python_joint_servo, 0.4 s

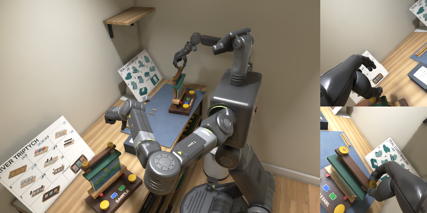R joints 107 84 -97 97 101 -63 -15, 446 -444 1122, 1 -2 -100, 90 44 0, 20, tips 14 28 124, 23 61 125, 6 64 126, -10 43 56, -22 42 50. L joints 134 76 -122 125 70 -52 46, 457 285 1176, 26 -5 -96, -94 20 -26, 55, tips 15 -12 124, 24 -82 125, 7 -82 125, -10 -40 66, -22 -39 60. Torso joints 373. Base. Camera -129 891 1860, 40 -70 -59, -89 -45 -7
right.servo_j([1.864, 1.471, -1.693, 1.697, 1.756, -1.098, -0.259])
right.gripper.move(0.020)
right.move_thumb(0.014, 0.028, 0.124)
right.move_index(0.023, 0.061, 0.125)
right.move_middle(0.006, 0.064, 0.126)
right.move_ring(-0.010, 0.043, 0.056)
right.move_little(-0.022, 0.042, 0.050)
left.servo_j([2.333, 1.319, -2.121, 2.174, 1.215, -0.912, 0.803])
left.gripper.move(0.055)
left.move_thumb(0.015, -0.012, 0.124)
left.move_index(0.024, -0.082, 0.125)
left.move_middle(0.007, -0.082, 0.125)
left.move_ring(-0.010, -0.040, 0.066)
left.move_little(-0.022, -0.039, 0.060)
torso.move(0.373)
base.move(0.000, 0.000, 0.000)

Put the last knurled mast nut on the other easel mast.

right.servo_j([1.878, 1.435, -1.705, 1.930, 1.168, -1.287, 0.867])
right.gripper.move(0.004)
right.move_thumb(0.015, 0.040, 0.121)
right.move_index(0.022, 0.058, 0.124)
right.move_middle(0.006, 0.057, 0.123)
right.move_ring(-0.011, 0.043, 0.056)
right.move_little(-0.022, 0.042, 0.051)
left.servo_j([2.333, 1.319, -2.119, 2.173, 1.216, -0.913, 0.802])
left.move_index(0.023, -0.082, 0.125)
left.move_middle(0.007, -0.083, 0.125)
left.move_little(-0.021, -0.039, 0.060)
